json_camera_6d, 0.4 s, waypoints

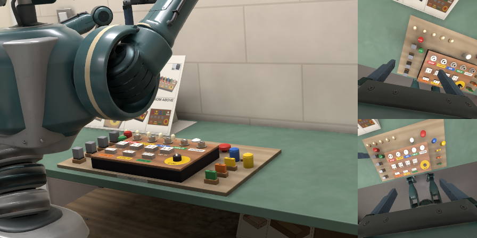R -80 -232 1382, 9 96 26, 83 7 -56, 110. L -222 -121 1670, 8 96 26, 87 6 -48, 110. Base. Camera 530, -9 -96 -26
{"right": {"position": [-0.080, -0.232, 1.382], "rotation": [0.557, -0.261, 0.789, 0.826, 0.072, -0.559], "gripper": 0.110}, "left": {"position": [-0.222, -0.121, 1.670], "rotation": [0.479, -0.268, 0.836, 0.874, 0.057, -0.483], "gripper": 0.110}, "base": [0.000, 0.000, 0.000]}

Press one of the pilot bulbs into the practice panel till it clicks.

{"right": {"position": [-0.080, -0.232, 1.382], "rotation": [0.557, -0.261, 0.789, 0.826, 0.073, -0.559], "gripper": 0.110}, "left": {"position": [-0.223, -0.121, 1.670], "rotation": [0.479, -0.268, 0.836, 0.874, 0.057, -0.483], "gripper": 0.110}, "base": [0.031, 0.040, 0.006]}
